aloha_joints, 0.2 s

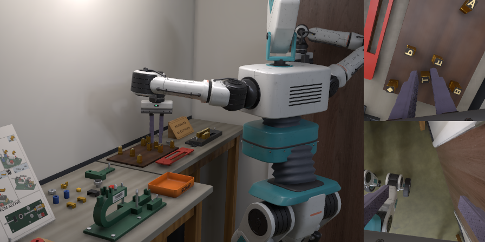R joints 10 115 20 125 -52 98 -139, 280 -340 240, 0 0 -100, 0 -100 0, 128. L joints 101 56 -105 102 -85 83 -169, 463 290 48, 0 0 -100, 56 83 0, 23. Torso joints 333. Base. Camera -1238 1365 632, 79 -56 -24, -57 -82 2
[1.768, 0.972, -1.830, 1.776, -1.483, 1.455, -2.957, 0.18, 0.170, 2.005, 0.350, 2.187, -0.911, 1.711, -2.434, 1.00, 0.333, 0.000, 0.000, 0.000]

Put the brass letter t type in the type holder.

[1.744, 0.971, -1.837, 1.776, -1.501, 1.431, -2.954, 0.00, 0.170, 2.004, 0.350, 2.188, -0.911, 1.712, -2.434, 1.00, 0.333, 0.000, 0.000, 0.000]
